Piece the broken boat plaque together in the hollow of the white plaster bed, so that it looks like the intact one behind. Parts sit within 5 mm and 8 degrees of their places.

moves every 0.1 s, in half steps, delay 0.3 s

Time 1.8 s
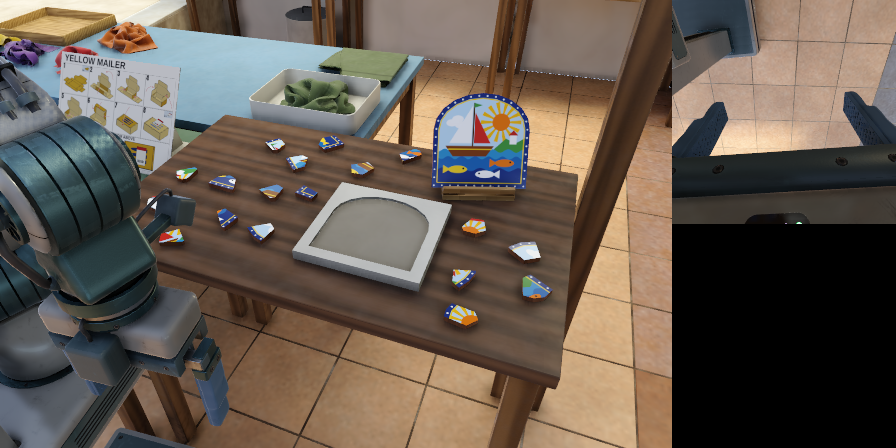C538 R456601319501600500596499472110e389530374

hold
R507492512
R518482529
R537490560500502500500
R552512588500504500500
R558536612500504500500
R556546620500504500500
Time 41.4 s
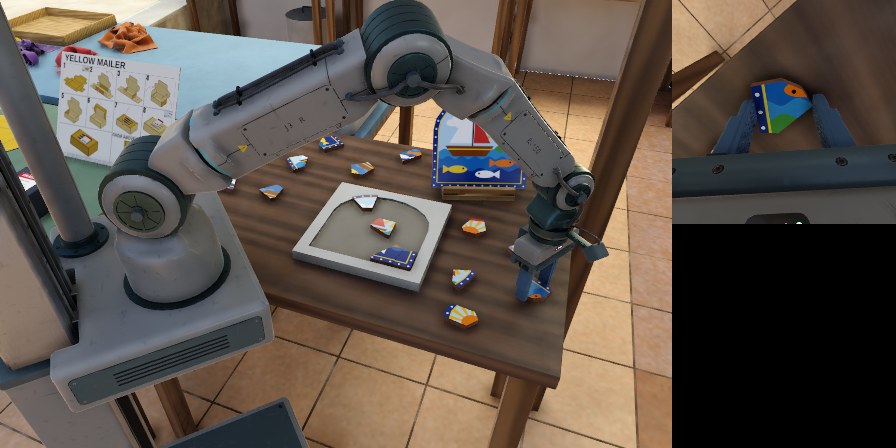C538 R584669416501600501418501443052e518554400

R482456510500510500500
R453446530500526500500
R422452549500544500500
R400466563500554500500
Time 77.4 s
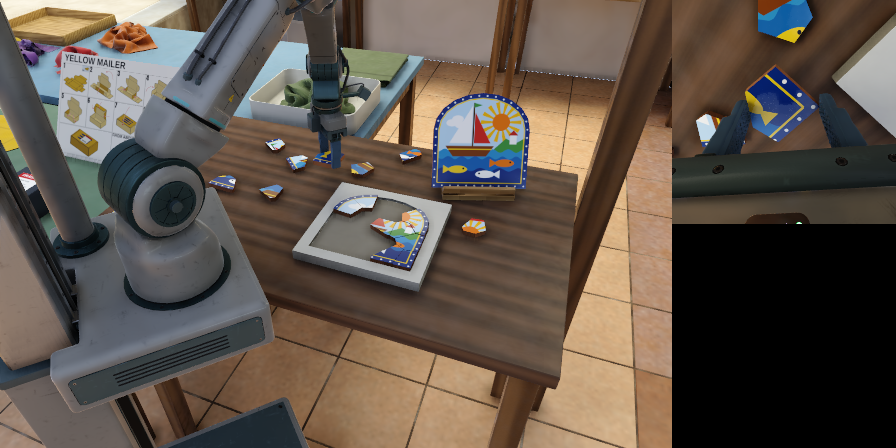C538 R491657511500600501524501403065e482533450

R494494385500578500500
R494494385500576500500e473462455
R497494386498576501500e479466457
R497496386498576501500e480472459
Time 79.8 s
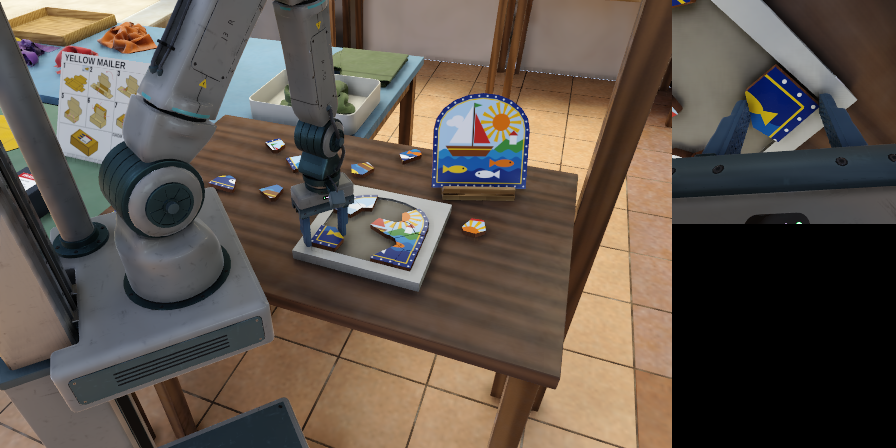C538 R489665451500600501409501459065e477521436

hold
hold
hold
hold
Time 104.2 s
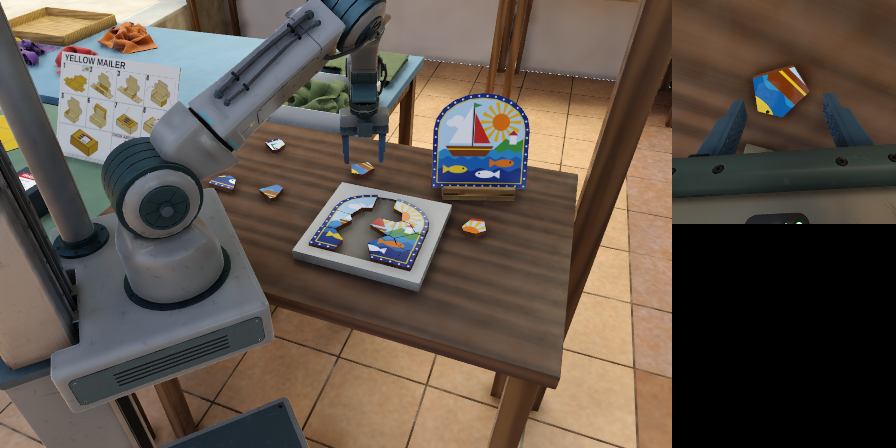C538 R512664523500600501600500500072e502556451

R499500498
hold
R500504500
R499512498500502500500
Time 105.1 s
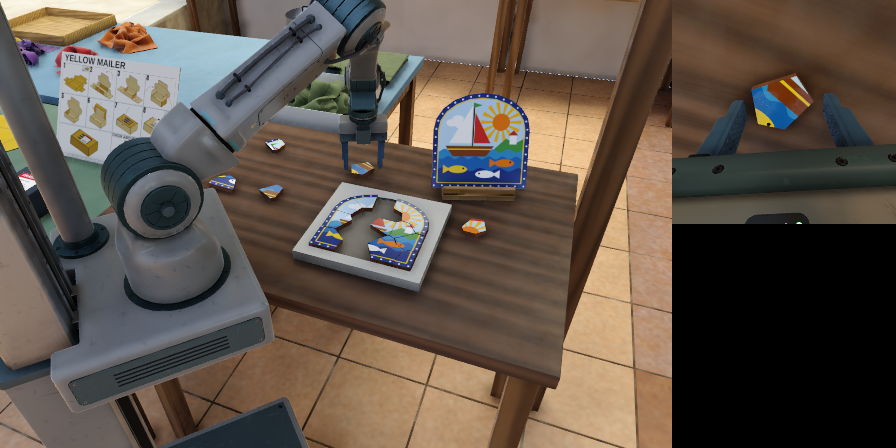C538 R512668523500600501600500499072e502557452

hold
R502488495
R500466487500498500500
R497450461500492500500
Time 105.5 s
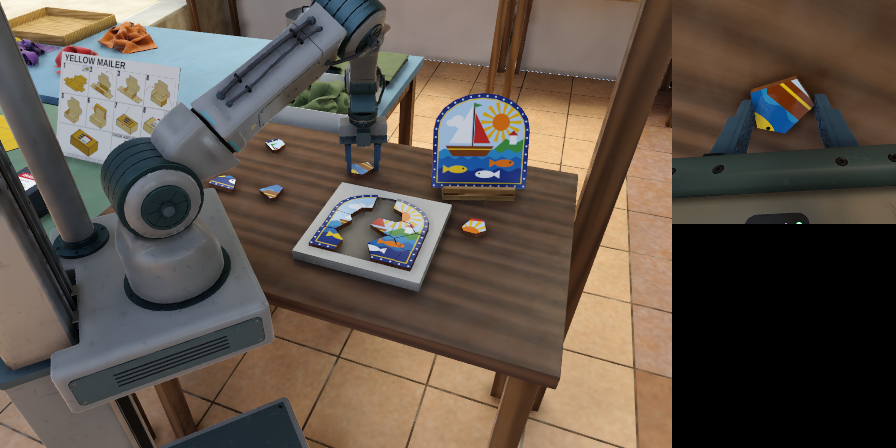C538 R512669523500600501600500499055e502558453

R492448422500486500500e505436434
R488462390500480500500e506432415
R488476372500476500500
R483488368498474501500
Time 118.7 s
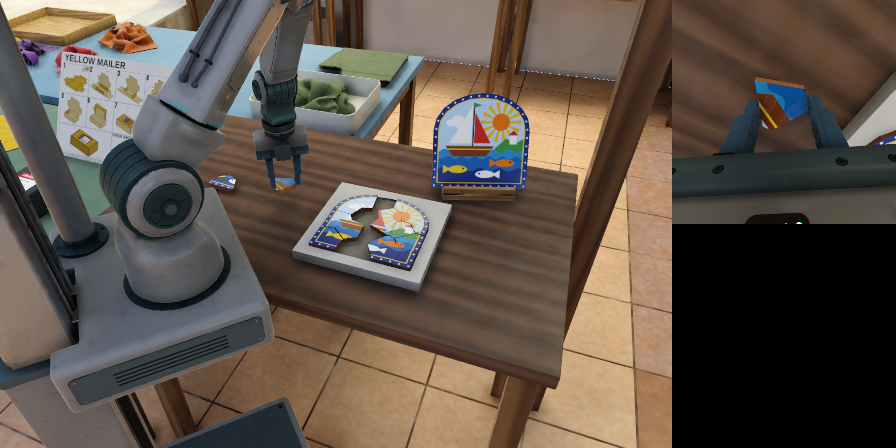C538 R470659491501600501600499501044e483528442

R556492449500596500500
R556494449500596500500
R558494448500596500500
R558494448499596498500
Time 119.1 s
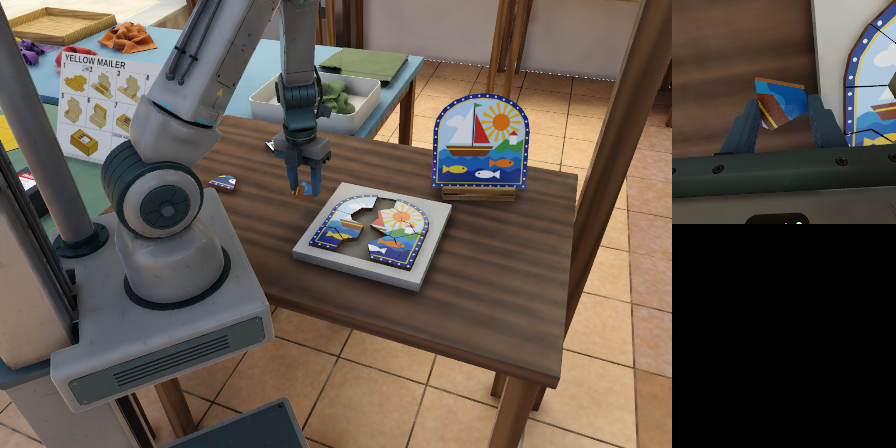C538 R480657482500600501583500445044e482524437

R558494448499596498500
R556496449500596500500e503492476
R556496449500596500500
R558496448500596500500
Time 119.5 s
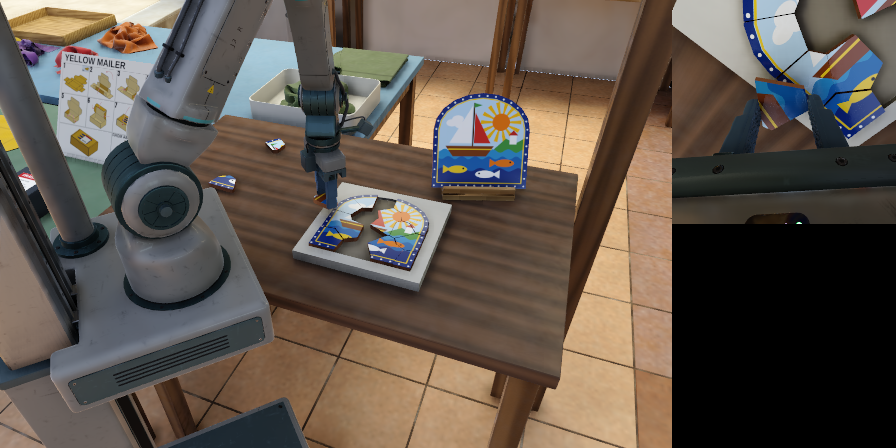C538 R493656470501600500522500402044e479520431

R555498450500594500500
R549506455500584500500
R543514463500570500500
R530524475500548500500
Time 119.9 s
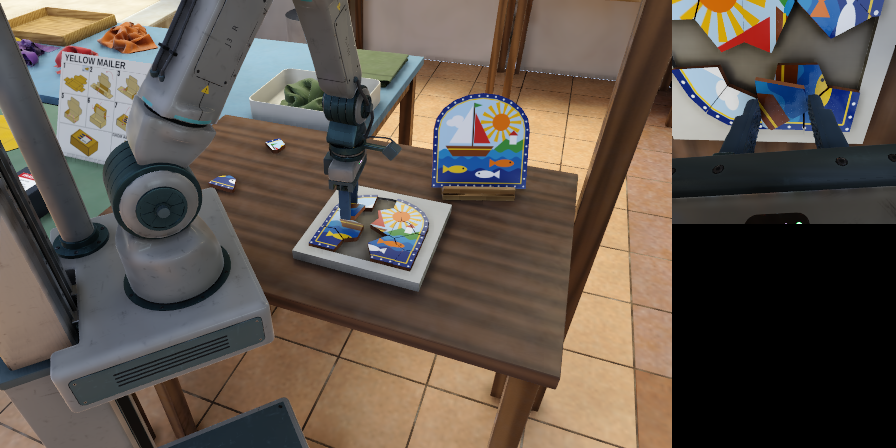C538 R504655461500600501463501407044e480519428

R516528484499528498500
R505520493499512498500
hold
hold
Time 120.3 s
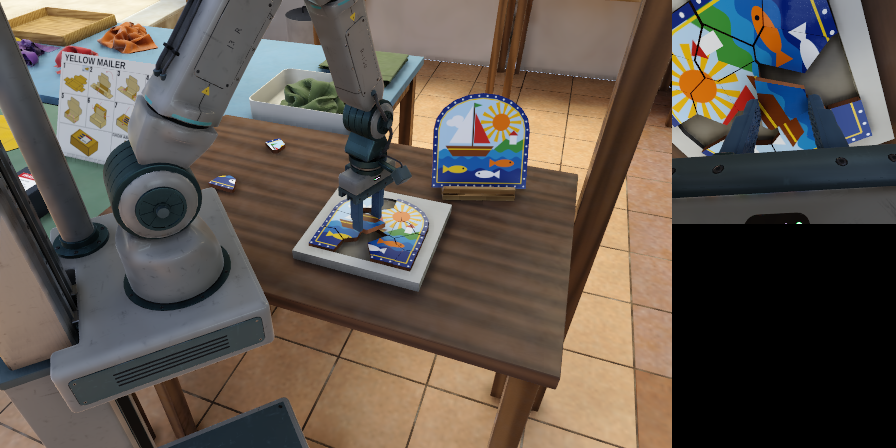C538 R511660454501600501426501433044e484522428

hold
R500504500
R500508500498500501500
R500512500
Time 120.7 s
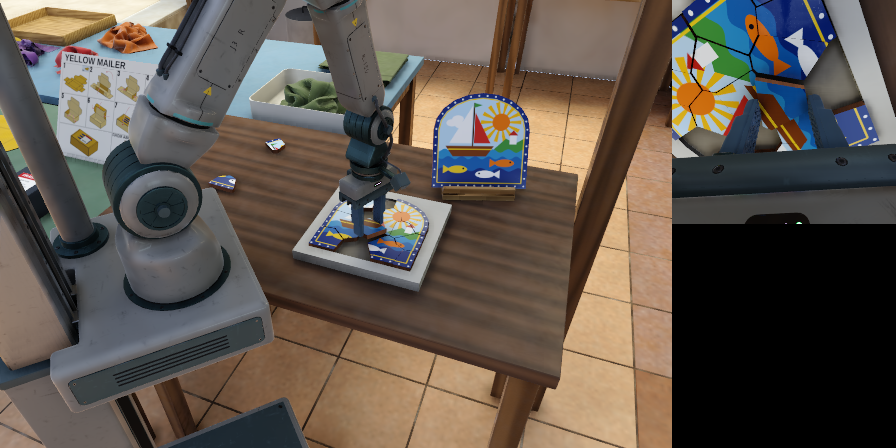C538 R512661454501600501425501434044e484522429

R500512500
R500510500
R500508500
hold
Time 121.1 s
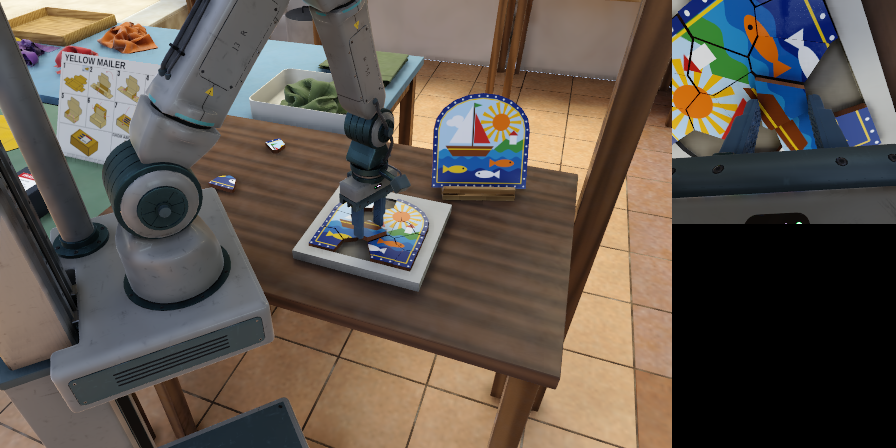C538 R512663454501600500425500434044e485524431

R501502502
hold
R500500500500500500510
R500500500500500500508
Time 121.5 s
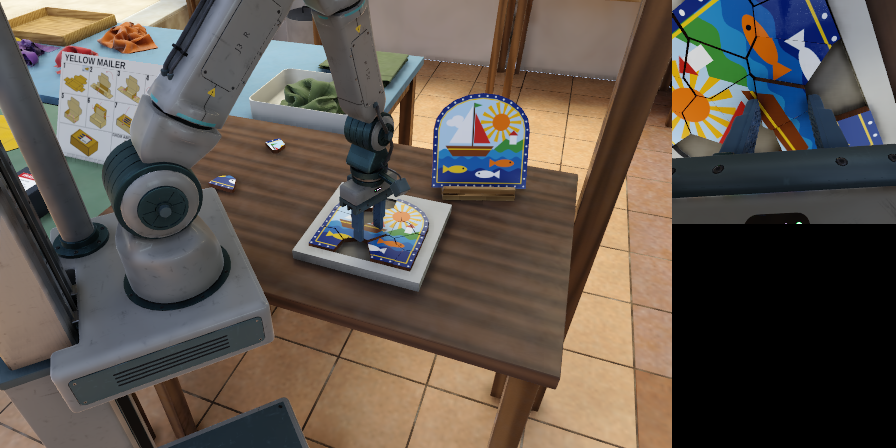C538 R512664454501600500425500434044e486524431

hold
hold
hold
hold
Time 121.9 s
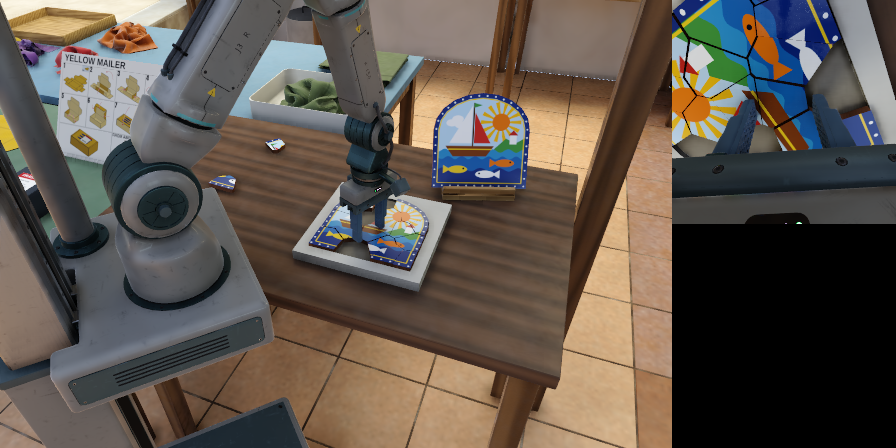C538 R512664454501600500425500434052e486525431

R500484500
R496468509500494500517
R476460543500478500500e472478495
R454468579500458500500
R442480607500446500500
R437492614501440502500
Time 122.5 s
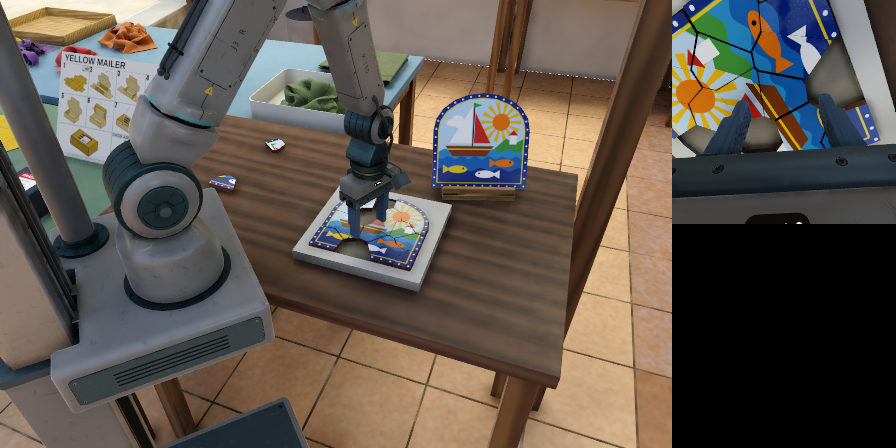C538 R510659457501600500429500430069e483522430

R435500615501438502500
R435502615501440502500
R433504616500440500500
R435504615500440500500
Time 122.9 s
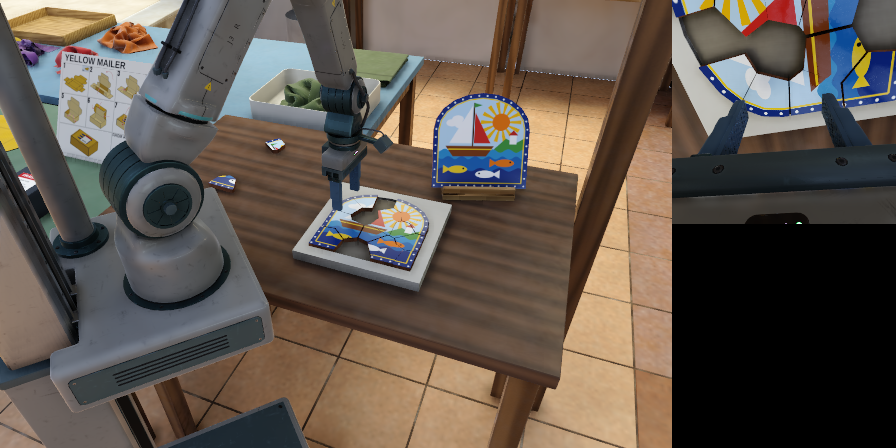C538 R498656479500600500462500407069e478522439

R435504615500440500500e496536555
R438504616503440501500
R436504617503438501500
R435504615501438502500
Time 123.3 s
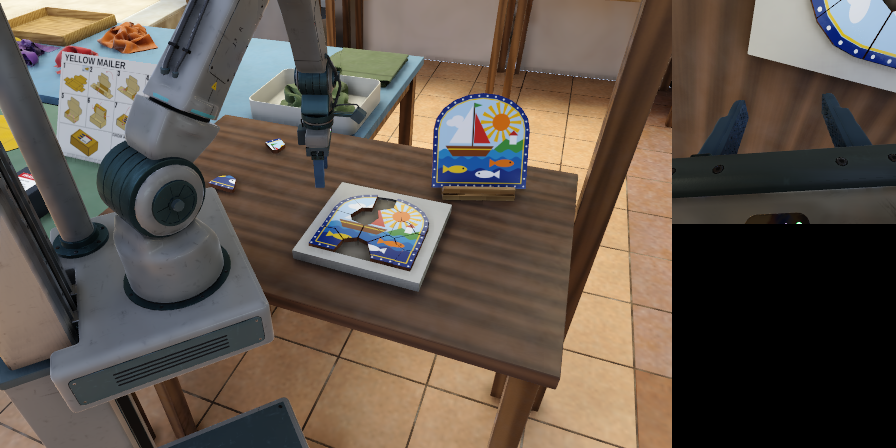C538 R486657500500600500499500400069e475527448

R435504615500440500500
R437506614502440499500
R435508615502440499500
R437510614503442501500e484576563
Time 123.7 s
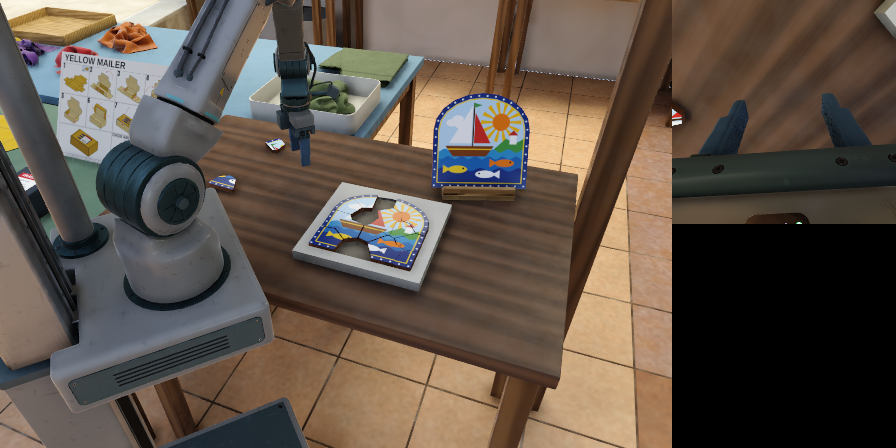C538 R471658526500600500545500411069e474539463

R443518601501448502500e482578560
R455524584500456500500e482576551
R469530556502470499500e481558540
R483530532502484499500
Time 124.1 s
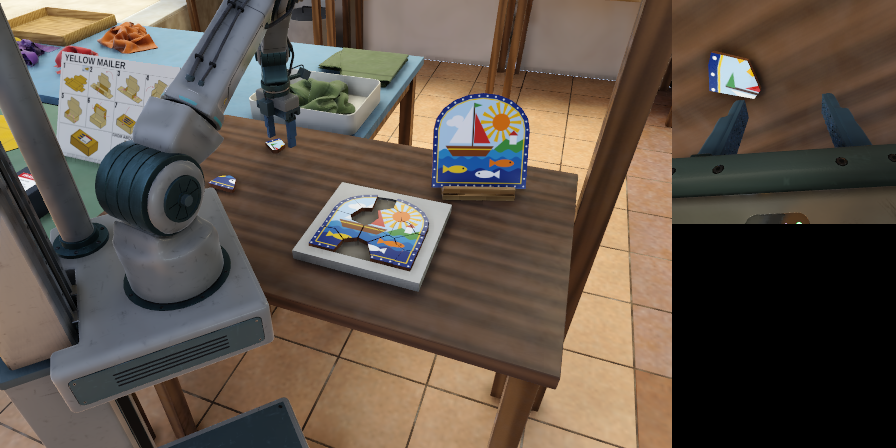C538 R458660549499600500577501436069e470553476

R495520512
hold
hold
hold
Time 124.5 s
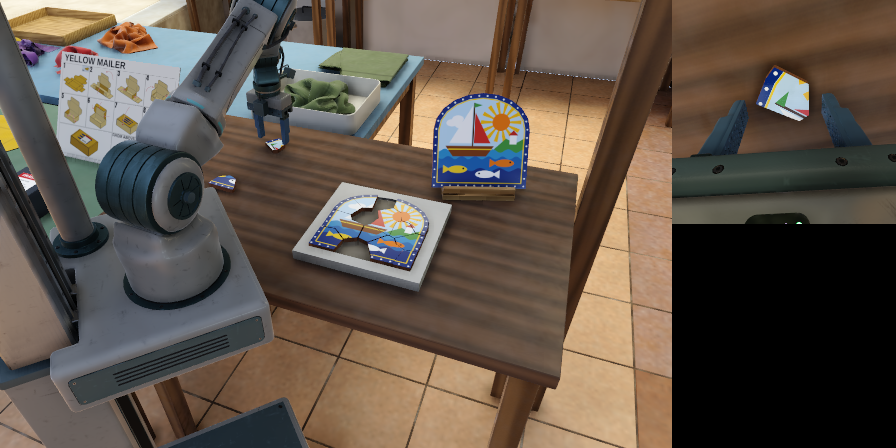C538 R453665557500600500586500448069e467563482

hold
hold
R500508500
R501516502
R500518500
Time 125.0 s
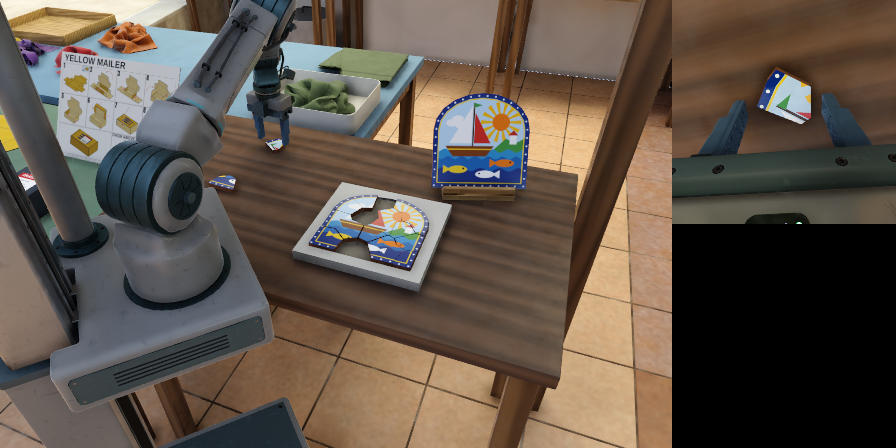C538 R453666557500600500585500448069e467563482

R500512500500502500473
hold
hold
hold
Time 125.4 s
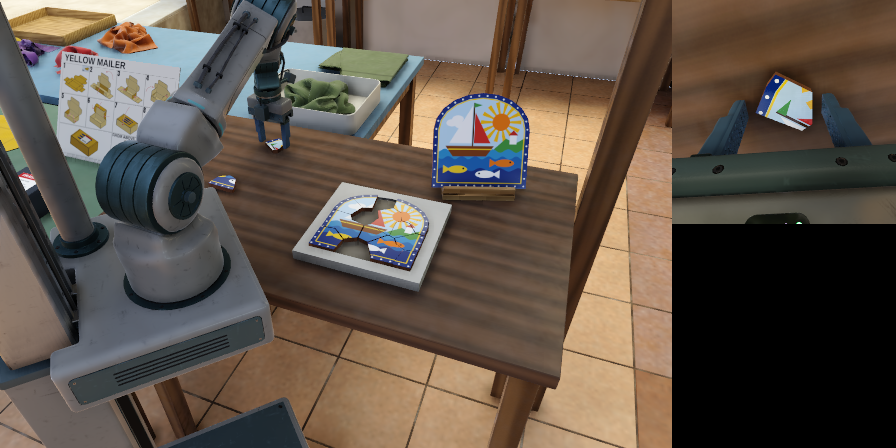C538 R454668557500600500585500448053e466564483

R501498497
R510478490501502502500
R523458476501506502500
R548448446500516500500
R571456418500526500500
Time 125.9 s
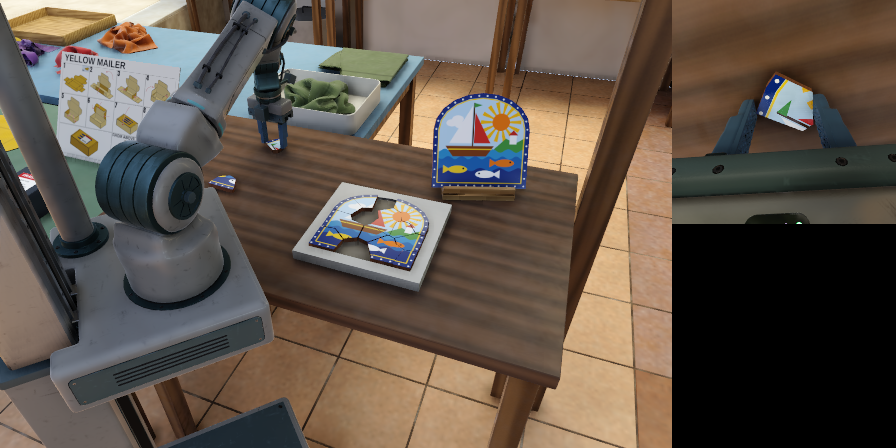C538 R454668557500600500585500447053e467563482

R589470399500532500500
R595482394500532500500e550438425
R595490394497532499500
R593490395498532501500
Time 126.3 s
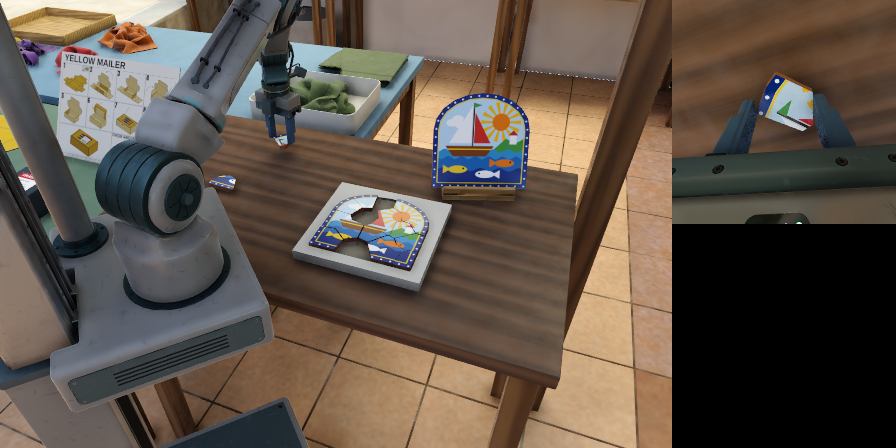C538 R465659545500600501577501437053e474549471

R592490393498532501500
R594492392500534500500
R595492394500534500500
R595492394500532500500e533472427
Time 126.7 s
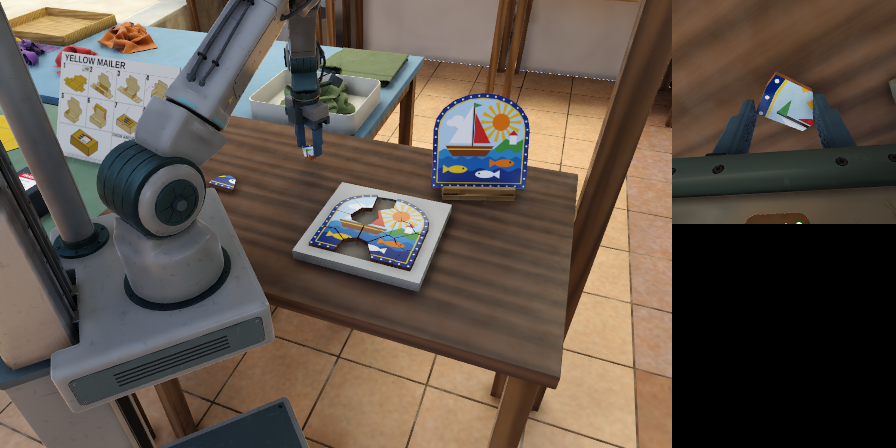C538 R482657526500600501563501423053e481541460

R595492394498532501500e533478427
R591496396498532501500e529484432
R581504406499528498500e526490443
R571512421499524498500e524498457
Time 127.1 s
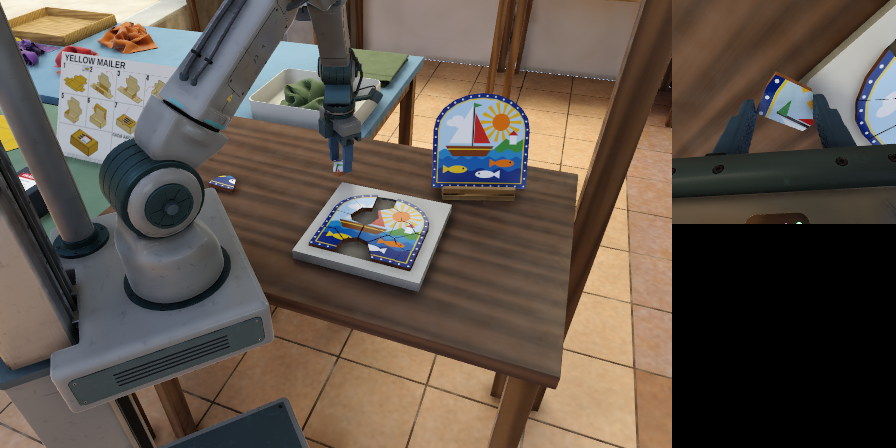C538 R501656504500600501543501410053e487533445

R549522444500518500500
R528530469500510500500
R509522488
hold
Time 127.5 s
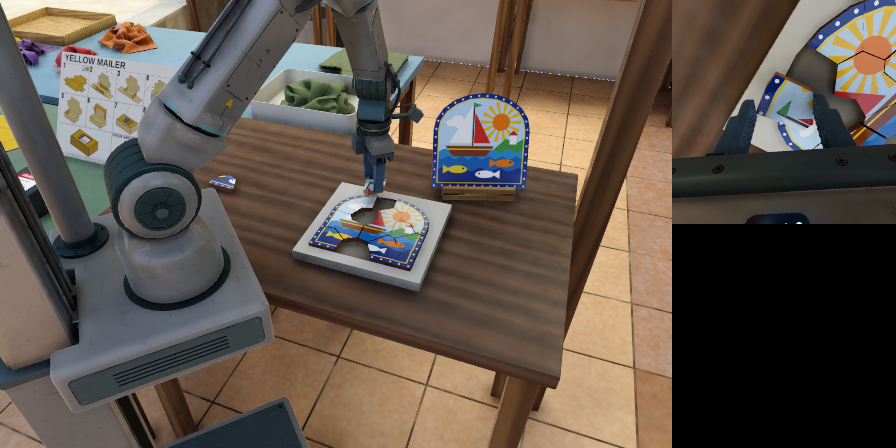C538 R519657484500600501523501403053e494532432

hold
hold
hold
R502502499
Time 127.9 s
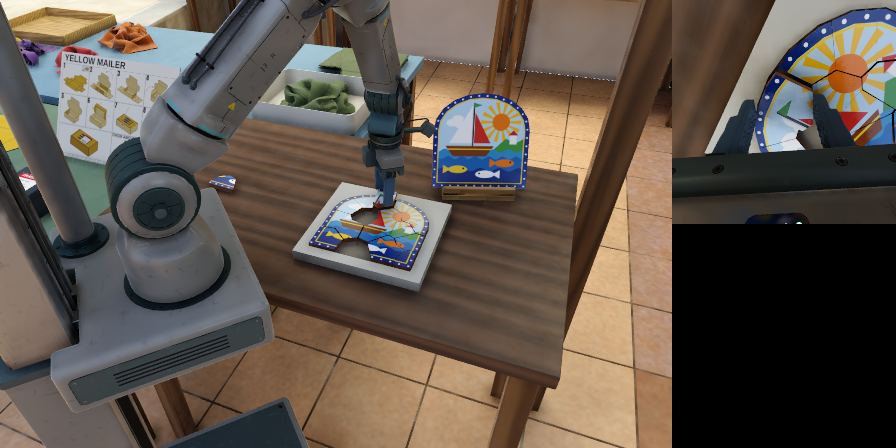C538 R521660481500600501520501402053e496533432

R501506497
R501510497
R499512498
R500512500
R500510500
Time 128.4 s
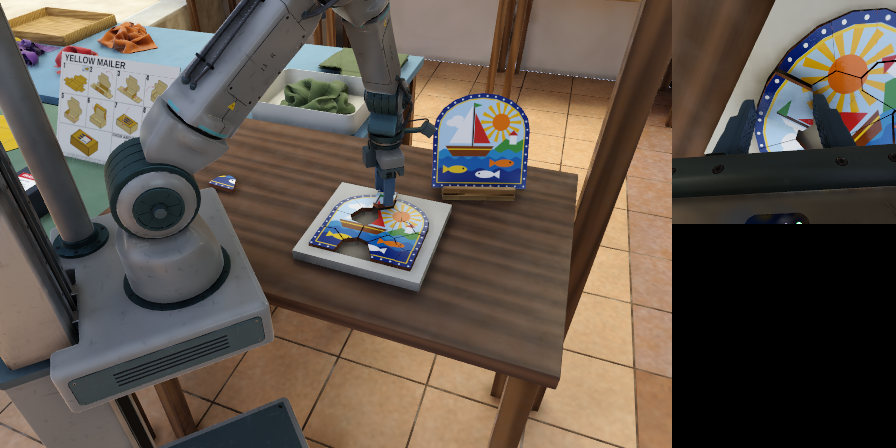C538 R522661481500600501520501402053e496534433

R501506502
R501502502
hold
R500500500
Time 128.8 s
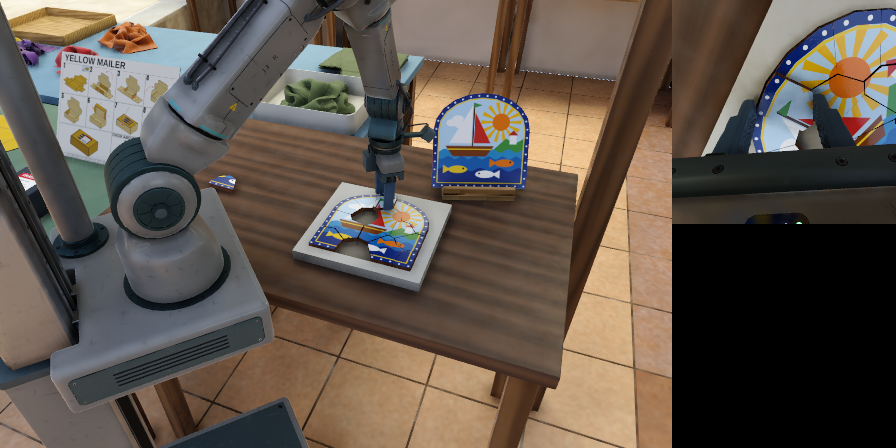C538 R522664481500600501520501402053e497535434

hold
hold
R500500500500500500510
R500500500500500500508
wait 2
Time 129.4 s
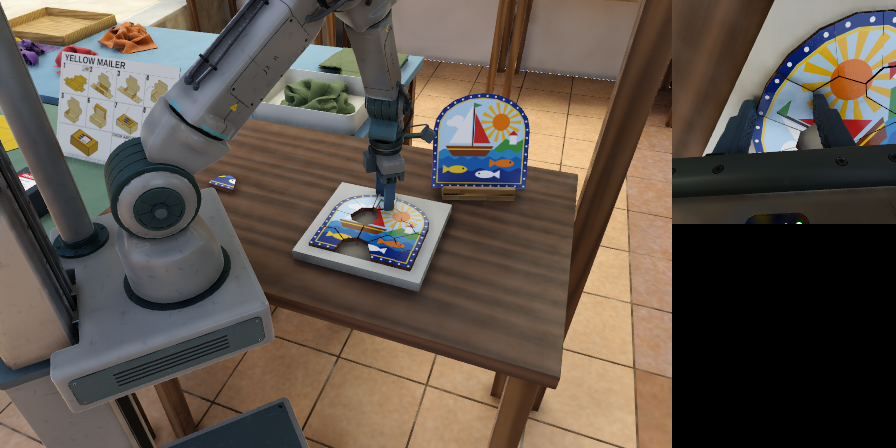C538 R522664481500600501520501402058e497535434

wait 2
R486478503500494500500
R467458511500486500519
R428456523500470500500
R394472535500456500500
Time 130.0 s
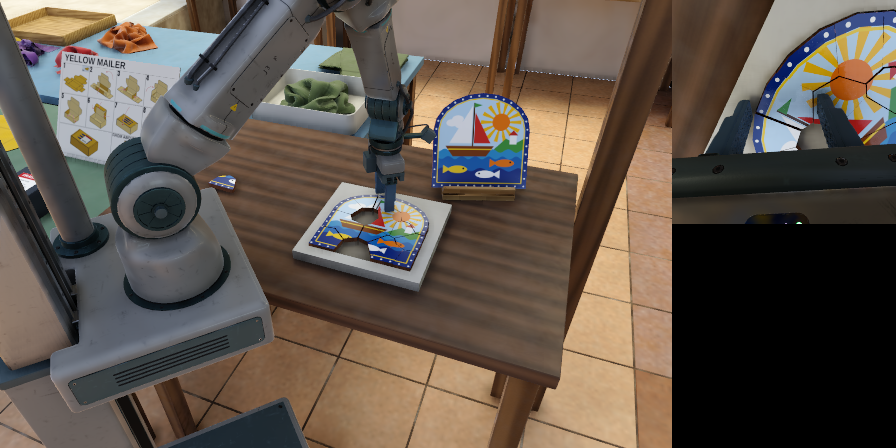C538 R522664481500600501520501402061e496534433

R374488544500448500500
R367496545500446500500
R366504543500446500500e459494543
R368504542500444500500
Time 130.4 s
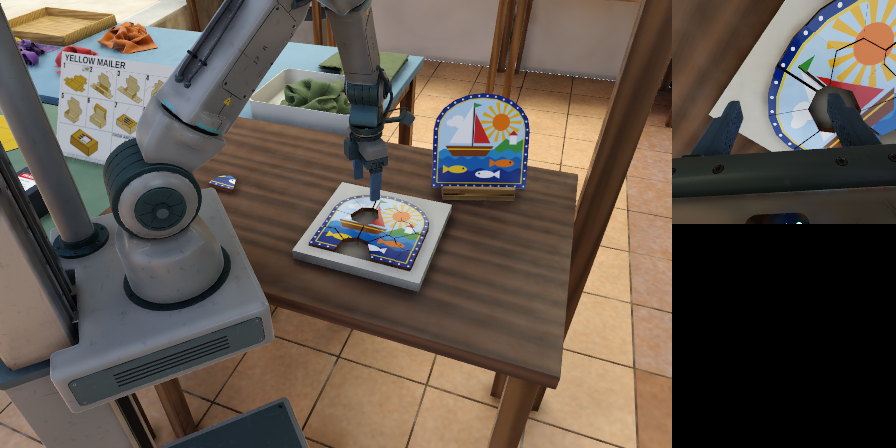C538 R506656486500600501543501409080e487528436

R368506542500444500500
R367506545500444500500
R367506545498444501500
R367506545498444501500
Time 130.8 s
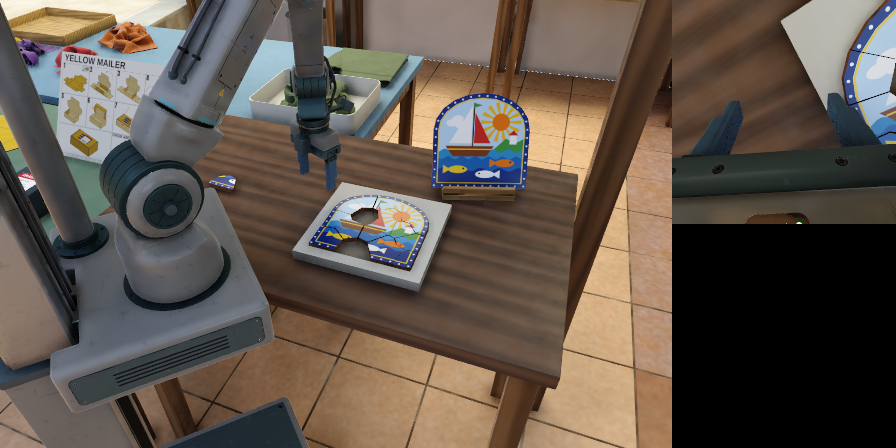C538 R482657494501600501570500429080e481527443

R368506542500446500500
R370510541501448502500e458526557
R382516539501452502500e464534556
R402526533501458502500e468538554
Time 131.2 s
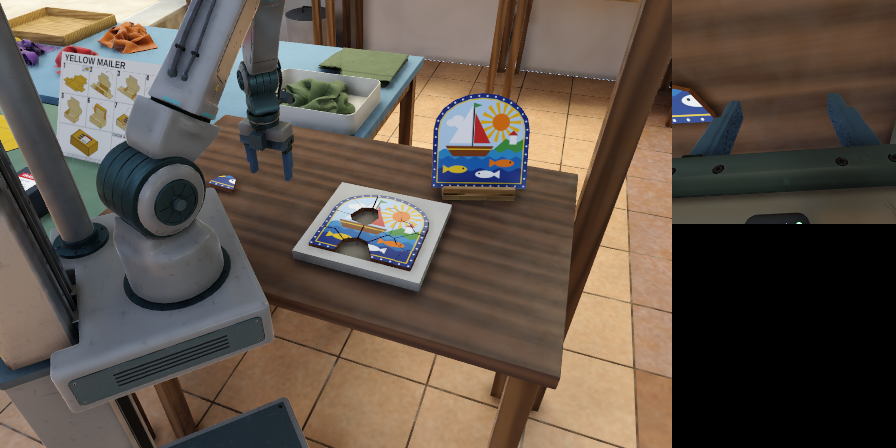C538 R451658504500600500594500466080e468530457

R435532522500472500500
R463532511500484500500
R489522504
R496508502
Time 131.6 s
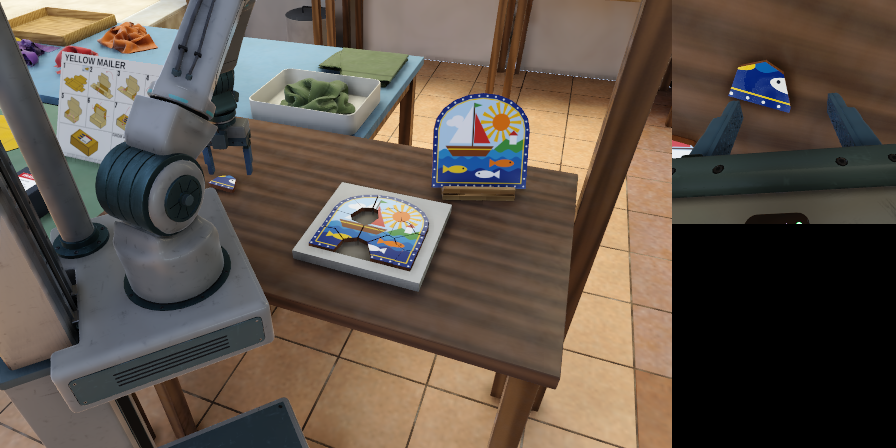C538 R429662512500600501600500498080e461536468

hold
hold
hold
R500508500
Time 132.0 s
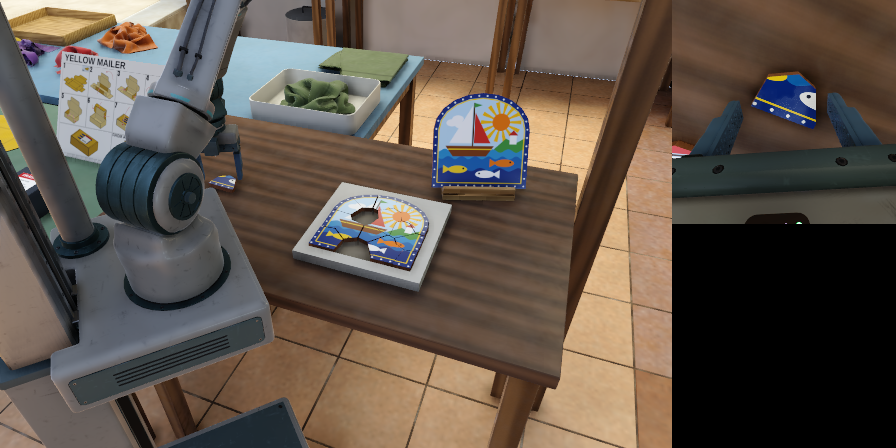C538 R426666513500600500600500502080e460539470

R500516500
R498518501500498500500
R500512500500498500473
hold
hold
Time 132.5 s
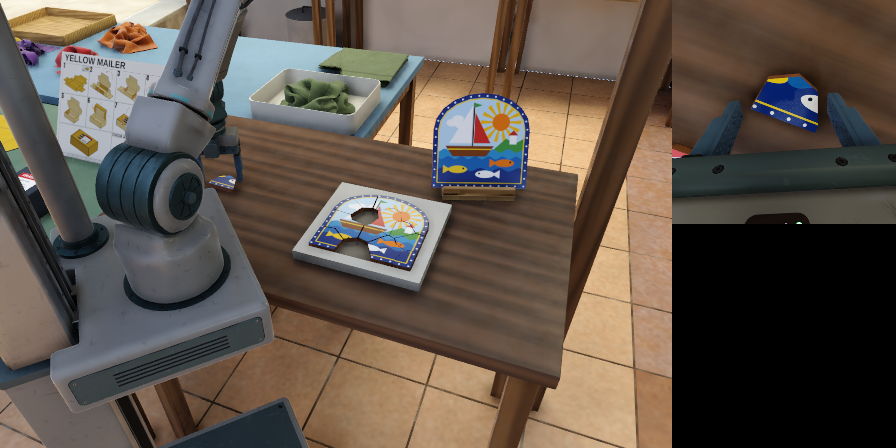C538 R426668513500600500600500502080e459539471

hold
R501498497
R510478490
R524456478
R556448452
R582458426500498500500
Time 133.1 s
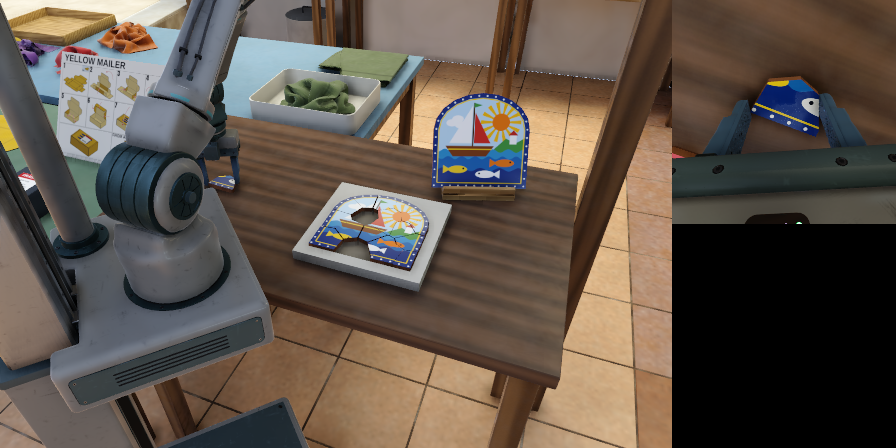C538 R426669512500600500600500503064e460539471

R601472409
R605482404500496500500e553458417
R607488403e552466415
R607490403
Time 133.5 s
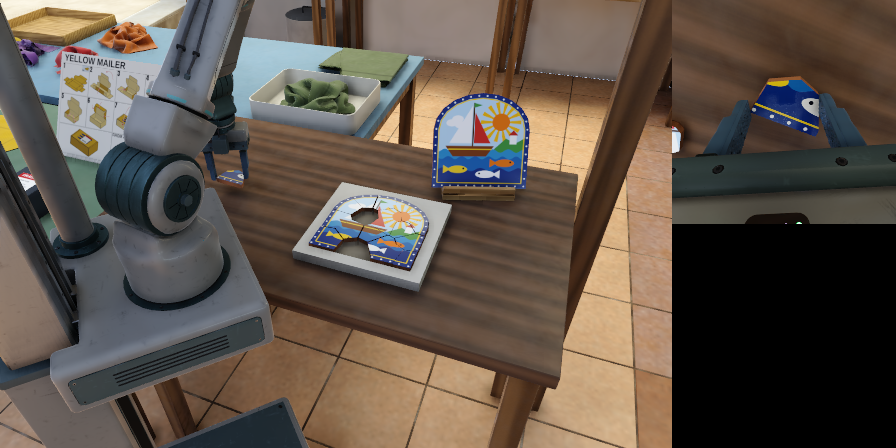C538 R438660501500600501600500504064e467528456

R607492403497498499500
R605492404497496499500
R605494404
R606492406500496500500
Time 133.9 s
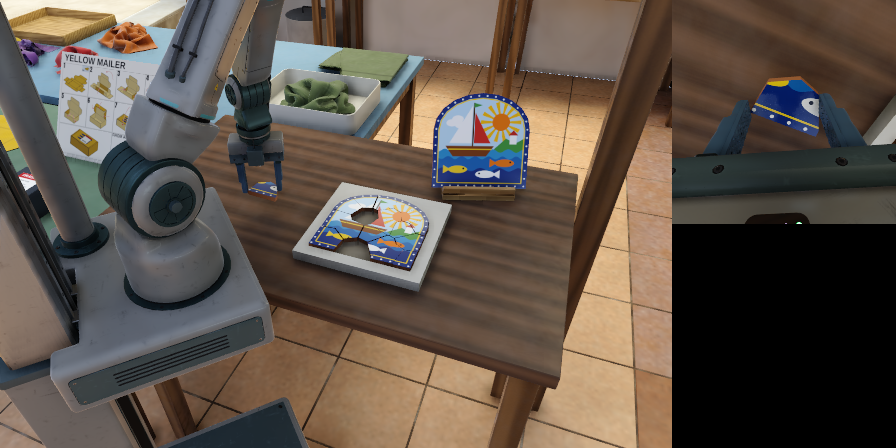C538 R458658484500600501600500505064e475523443

R608494405
R606496406e533500402
R596504413499498498500e531506415
R581512427
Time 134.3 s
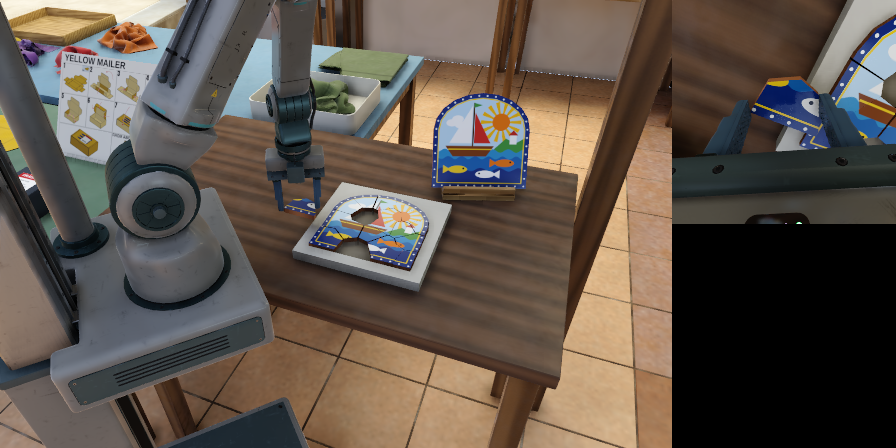C538 R482656463500600500600500508064e484519420

R555524450499498498500
R532528471
R512520489
R504508498
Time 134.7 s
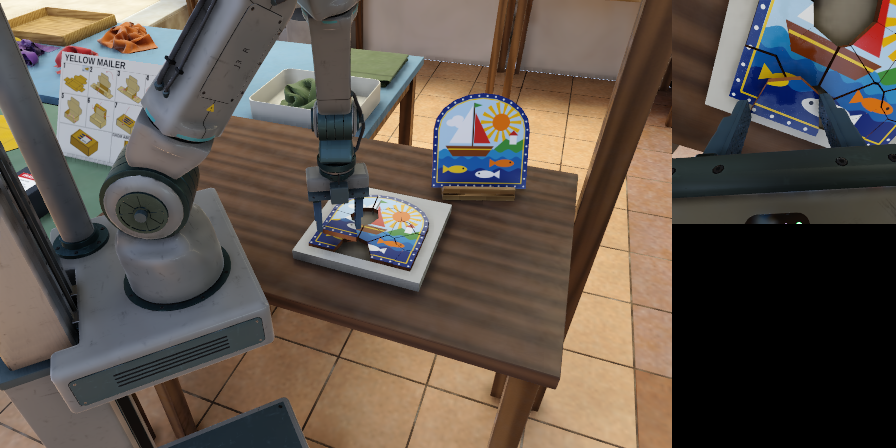C538 R498657447500600500600500509064e489521407

hold
hold
hold
R498502501
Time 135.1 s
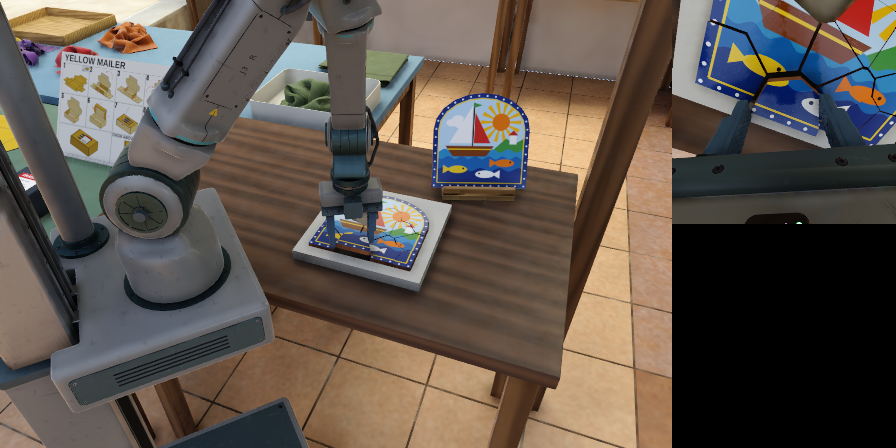C538 R503661444501600500600499510064e492523407

R498504501
R498510501
R500512500500498500500
R500514500
R500510500
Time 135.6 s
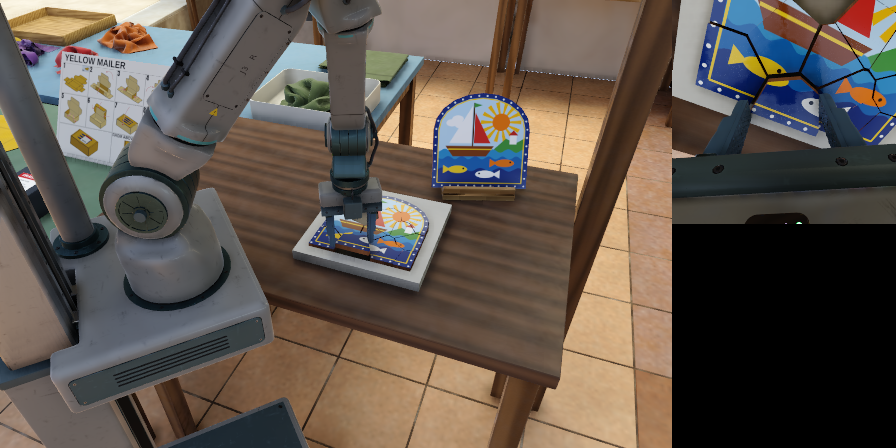C538 R503661444501600500600499510064e493523408

R500506500
R500502500500500500510
R500500500500500500507
hold
